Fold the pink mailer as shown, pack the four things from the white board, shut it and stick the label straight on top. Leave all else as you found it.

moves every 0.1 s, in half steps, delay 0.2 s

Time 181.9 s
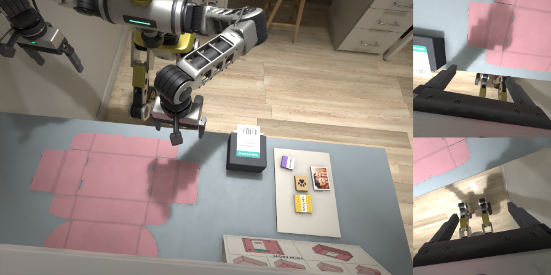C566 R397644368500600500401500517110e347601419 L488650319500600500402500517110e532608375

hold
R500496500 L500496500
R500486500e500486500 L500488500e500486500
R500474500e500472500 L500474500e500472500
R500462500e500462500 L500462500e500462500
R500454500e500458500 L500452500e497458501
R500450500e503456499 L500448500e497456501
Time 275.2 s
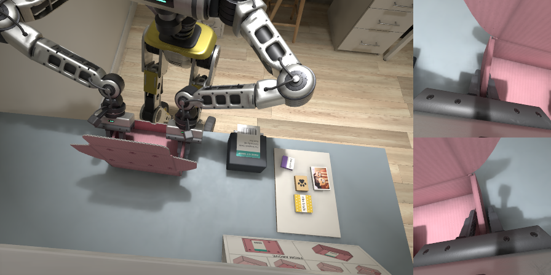C566 R434685318492581442401500513026e377609373 L489686311493581442401500513009e559614335

hold
R500502500 L503502499497500501507
L503502499497500501517
R500504500 L503502499
R500498500503500499500 L502494501503500499500
R501464510514500497500e497460505 L502462511513500499500
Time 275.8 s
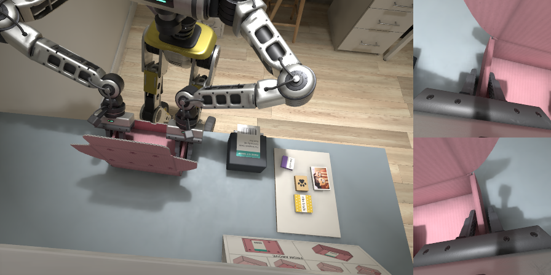C566 R433685318492581442401500513026e377609373 L489686311492581442401500512026e560614336

R501426520525500497504 L502426518524500496504
R504408527531500496500 L503410525529500495500
R504416524531500496500 L503414525531500496500
R503448514519500496500 L501446517520500499500
R501482506508500498500
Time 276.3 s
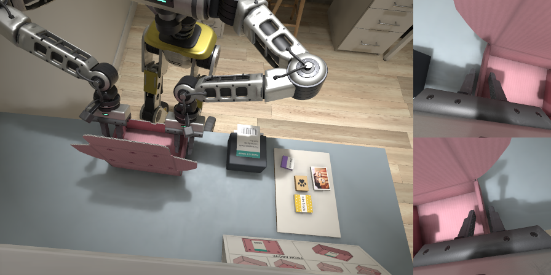C566 R434671322494590457401500513030e376595375 L490671315495590457401500512030e563604338

R499500502 L500500500
hold
hold
hold
R475492524502486497500 L555492495503500499515
R450484548506472494503e430492564 L613484492506498499531e602504578
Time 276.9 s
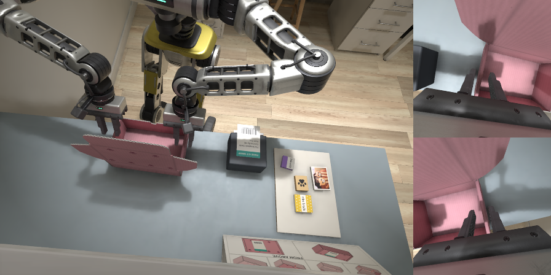C566 R434666324495593463401500513030e375594376 L490666316495593463401499512030e564602338

R440478559508466491500e421492582 L637480494507496500500e613510604
R440480559510466492500 L634482492507496500517
R439482558510466492500 L636488488508496498500
R444482557507468493500 L636490488507496497516
R466488535505480496500 L636492488507496497500
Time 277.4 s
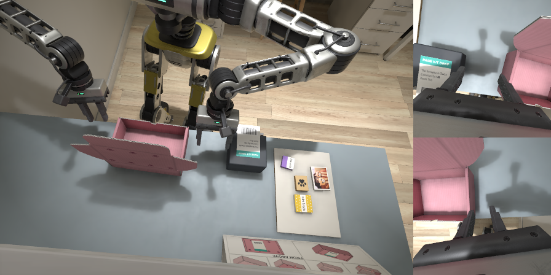C566 R421662336510595470401506487033e356594397 L519662314496595468400499510078e589607364

R488496511503492499500 L635492487507496500506
L637496487507496500500
L637498487507496497500e512522555
R500500500 L635498487507496497500e507522540
L633500486506498499500
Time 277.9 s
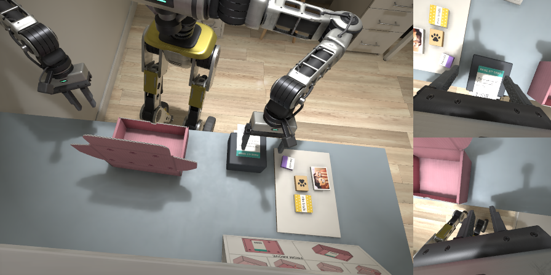C566 R415660343516595474404509475033e352596404 L552660311497596473400499507100e597613384

L635500487506498499500
L625498488507496497500
L578498491
L527500496
hold
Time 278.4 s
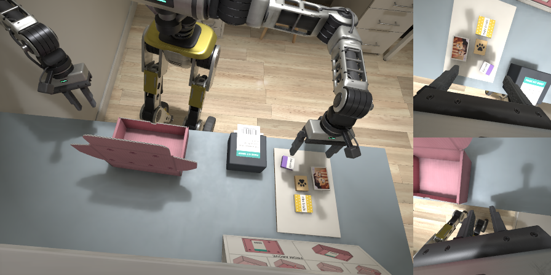C566 R415659343516595474404509475033e352595404 L588660308498598479400499504100e598616390

hold
hold
L526530479497500501473
L552562457496500500467
L563576450496498500500
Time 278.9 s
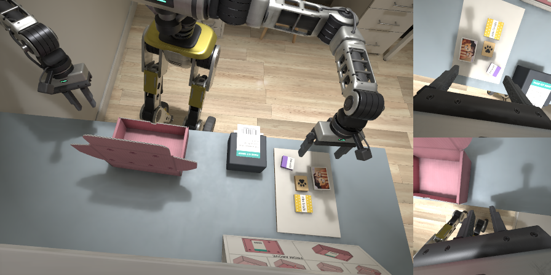C566 R415660343516595474404509475033e352595404 L592660308499598480400500503100e598615390

L558570454496498500500
L537542472
L515514488
hold
hold
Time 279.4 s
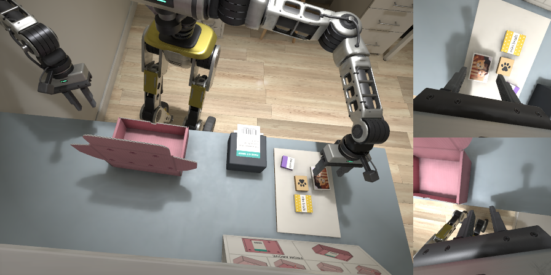C566 R415660342516595474404509475033e352595404 L605676297499597477400500502067e596613381

L500530500
L500558500
L500562500
L500548500
L500526500
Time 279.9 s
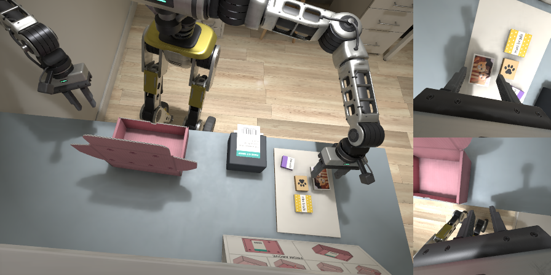C566 R415660343516595474404509475033e352595404 L605684297499597477400500502067e596613379

L500508500
L500502500
L500502500500500500486
hold
hold
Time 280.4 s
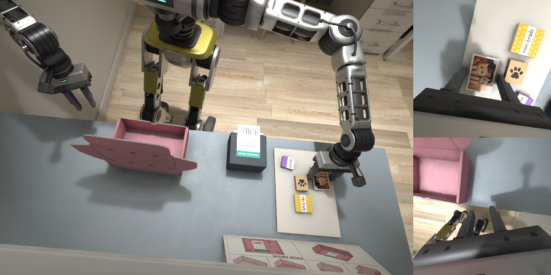C566 R415660343516595474404509475033e352595404 L605688297499597476400500502067e595613378

hold
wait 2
L494468501
L483434504
L447422511e508512536
L408430521499502502500
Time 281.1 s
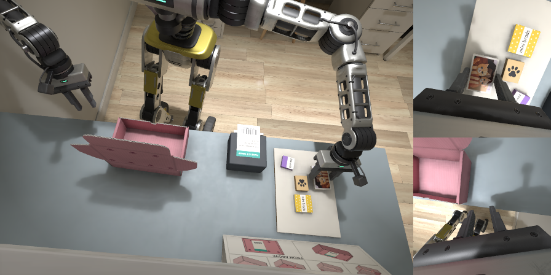C566 R415660342516595474404509475033e352595404 L604684297499597476400500502055e596613379

L386440526
L377450528498502499500
L372458529
L371462531500502500500
L368468531501504503500
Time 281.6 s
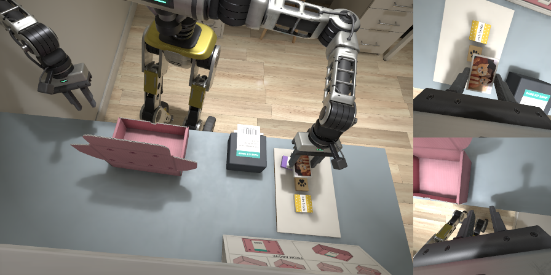C566 R415659342516595474404509475033e352596404 L574666304500597475400501504055e598614386

L366476530501504503500
L365482532
L365486532500504500500
Re501500498 L364490529e463466417
L366494527e449456405
